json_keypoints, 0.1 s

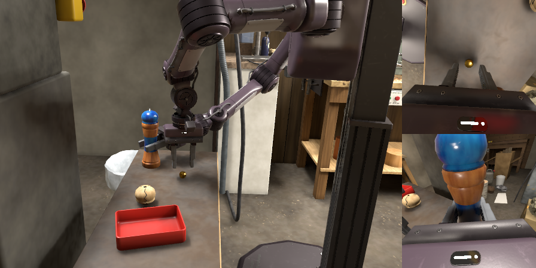R 553 168 793, 62 76 -17, 77 -63 0, 40. L 412 208 768, 0 0 -100, 90 43 0, 43. Base. Camera 101 1130 1195, 25 -91 -32, -96 -28 3
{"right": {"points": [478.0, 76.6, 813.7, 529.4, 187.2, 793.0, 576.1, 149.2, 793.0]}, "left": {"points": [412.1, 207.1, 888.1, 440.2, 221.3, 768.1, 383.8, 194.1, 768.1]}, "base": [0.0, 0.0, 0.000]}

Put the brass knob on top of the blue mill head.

{"right": {"points": [477.5, 76.9, 814.0, 533.0, 184.3, 793.5, 571.9, 152.5, 793.6]}, "left": {"points": [411.6, 207.0, 883.5, 439.9, 221.9, 763.7, 384.1, 193.4, 763.4]}, "base": [-0.1, 0.0, 0.000]}
